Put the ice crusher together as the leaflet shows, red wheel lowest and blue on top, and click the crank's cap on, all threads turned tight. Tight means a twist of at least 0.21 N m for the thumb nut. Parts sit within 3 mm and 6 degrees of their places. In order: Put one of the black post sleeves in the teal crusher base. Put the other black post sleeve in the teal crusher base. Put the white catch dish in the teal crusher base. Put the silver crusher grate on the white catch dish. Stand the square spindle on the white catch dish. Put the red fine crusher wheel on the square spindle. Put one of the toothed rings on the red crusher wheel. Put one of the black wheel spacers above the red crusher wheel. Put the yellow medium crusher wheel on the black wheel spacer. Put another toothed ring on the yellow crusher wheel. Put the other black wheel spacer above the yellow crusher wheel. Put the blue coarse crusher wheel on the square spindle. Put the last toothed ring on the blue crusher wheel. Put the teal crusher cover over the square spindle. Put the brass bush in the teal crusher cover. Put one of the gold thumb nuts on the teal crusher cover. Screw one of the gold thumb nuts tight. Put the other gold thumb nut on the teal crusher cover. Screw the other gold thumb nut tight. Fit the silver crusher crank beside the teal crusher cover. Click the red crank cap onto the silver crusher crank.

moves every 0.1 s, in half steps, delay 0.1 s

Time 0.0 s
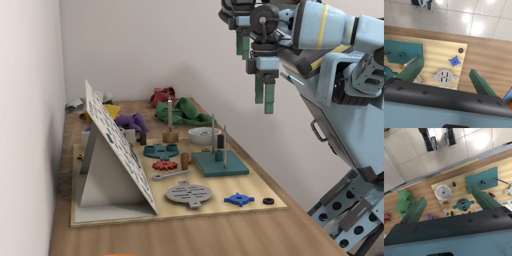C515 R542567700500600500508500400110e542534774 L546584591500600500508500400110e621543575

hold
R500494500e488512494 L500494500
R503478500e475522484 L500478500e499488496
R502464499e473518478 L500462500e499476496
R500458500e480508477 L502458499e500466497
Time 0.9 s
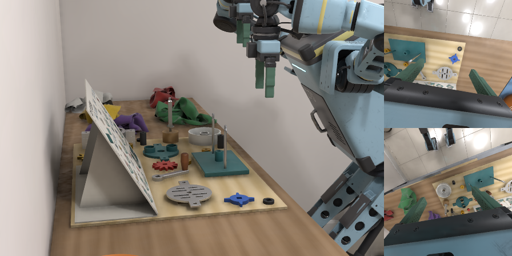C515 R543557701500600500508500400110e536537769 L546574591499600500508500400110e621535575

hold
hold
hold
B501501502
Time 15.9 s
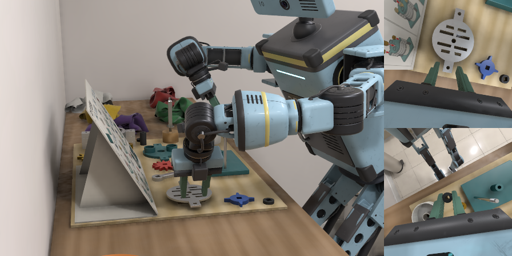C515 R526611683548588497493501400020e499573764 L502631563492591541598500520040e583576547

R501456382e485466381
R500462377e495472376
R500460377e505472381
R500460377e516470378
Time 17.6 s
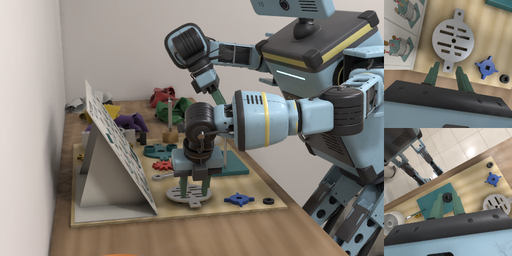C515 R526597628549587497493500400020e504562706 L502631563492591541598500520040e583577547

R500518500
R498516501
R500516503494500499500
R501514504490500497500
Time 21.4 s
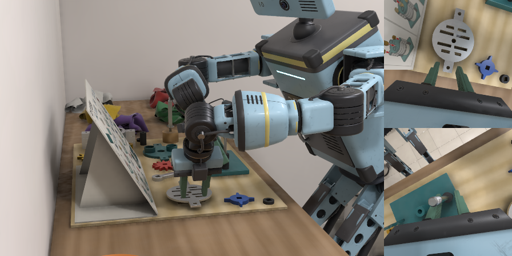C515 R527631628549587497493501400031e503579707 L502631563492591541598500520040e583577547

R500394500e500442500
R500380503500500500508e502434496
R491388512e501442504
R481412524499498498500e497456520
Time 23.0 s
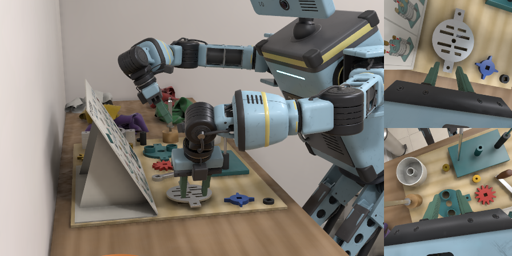C515 R482614679549587505511500401039e496569742 L502630563491591541598500520040e583576547

R421536587501492502500
R431530577501492502500
R449524558501494502500
R466516538501496502500
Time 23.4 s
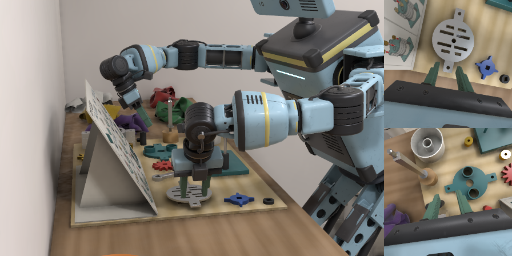C515 R465622698549587509517500401039e496570744 L502631563492591541598500520040e583576547

R482510519
R493504508
hold
hold
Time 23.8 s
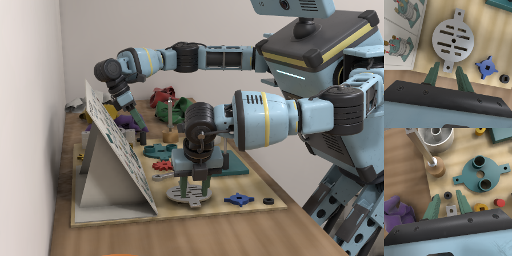C515 R460625704549587510519501402039e496572744 L502631563492591541598500520040e583576547

R499500498
hold
hold
R504522502500498500500
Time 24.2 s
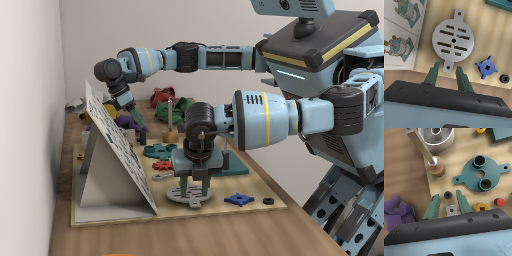C515 R460625704548587510519501402039e496572744 L502631563492591541598500520040e583576547

R506544505
R504550505
R501542502
R502526499e499508498
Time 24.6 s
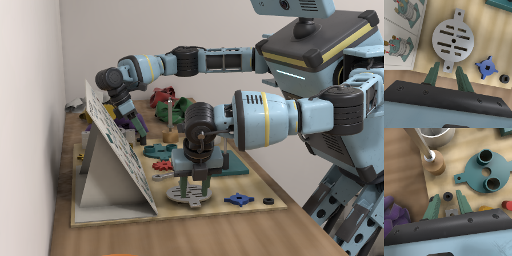C515 R461633704548587511520501402039e496575745 L502631563492591541598500520040e583576547

R500514500
hold
hold
R500500500500500500461
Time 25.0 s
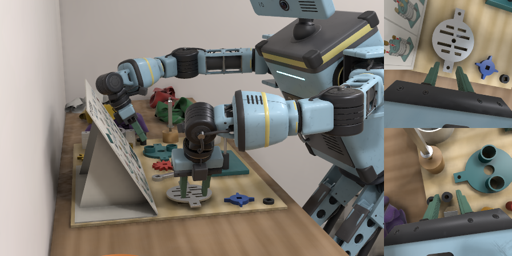C515 R461636704548587510520501402039e496576744 L502631563492591541598500520040e583577547

hold
R500502500
hold
hold
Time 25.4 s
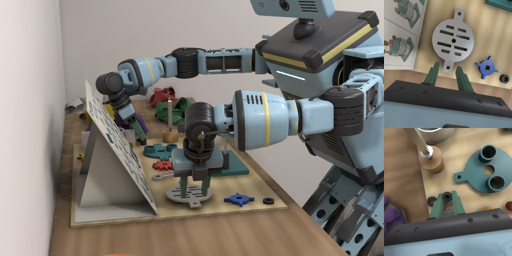C515 R461636704548587510520501402019e496576744 L502631563491591541598500520040e583577547

hold
R511480492500502500500
R528456481500504500500
R555440464500506500500
R579438448500510500500e504466532
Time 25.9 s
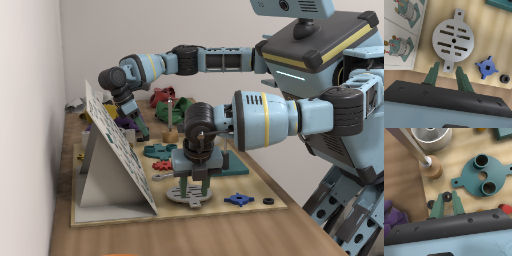C515 R465630701548587510518501402019e496574747 L502631563492591541598500520040e583577547

R588440441499512498500e505468526
R590438440499512498500e504470515
R590438440499512498500e502470503
R589438438499512498500
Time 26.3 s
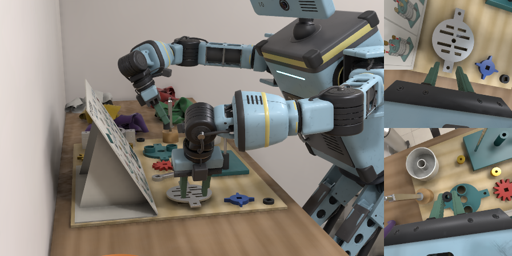C515 R484617689548587506510501400019e497568752 L502631563492591541598500520040e583577547

R590438437499512498500
R590440440500512497500
R589438438499512498500
R589440438499512498500e503464468
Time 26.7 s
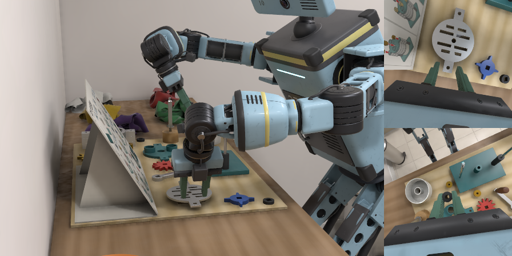C515 R503603676549587501501501400019e497561750 L502631563492591541598500520040e583576548

R579448445499510498500e505462466
R565462456499508498500e505470474
R538490474
R513518490
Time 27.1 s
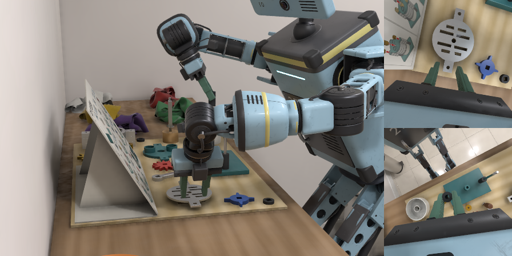C515 R519594665549587498494500400019e498554744 L502630563491591541598500520040e583577547

R502520499
R500510500
hold
R500502500
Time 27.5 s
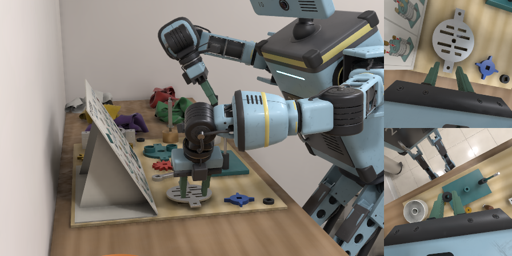C515 R520597665549587497494500400019e498555743 L502631563492591541598500520040e583577547

hold
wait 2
R496508501503502500500
R493514500
R494518502
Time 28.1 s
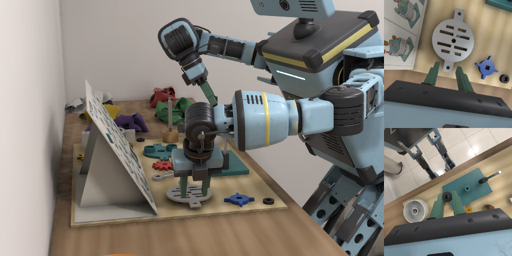C515 R519598665549587498493501400019e498556743 L502631563492591541598500520040e583577547

R498518501
R500516497506500501500
R499514496510500503500
R500508497507500502500
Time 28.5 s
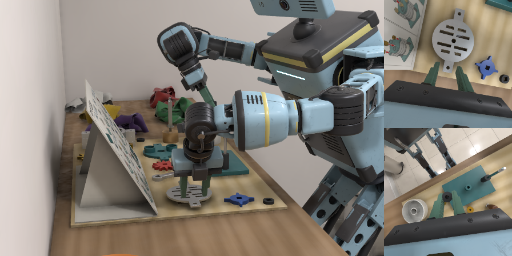C515 R519602665549587500493504400019e497557742 L502631563492591541598500520040e583577547

R502504499
hold
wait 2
R499502498
R499506498
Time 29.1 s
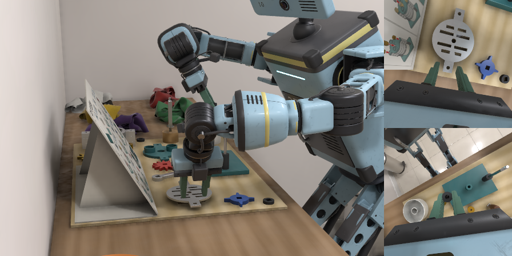C515 R519603664548588502493506400019e497557741 L502631563492591541598500520040e583577547

R500510497
R500512497
R500510500494500499500
R500508503490500497500
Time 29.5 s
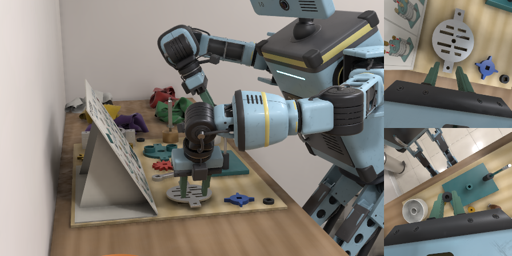C515 R519604664548588502493506400019e497558740 L502631563492591541598500520040e583577547

R500506503
R498504501497500500500
hold
hold
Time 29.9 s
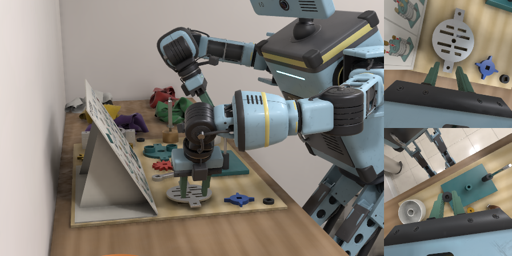C515 R519606665549587498493502400019e497560743 L502631563492591541598500520040e583577547

R500524500
R501548502
R501562502e496528505
R500564500e497526500
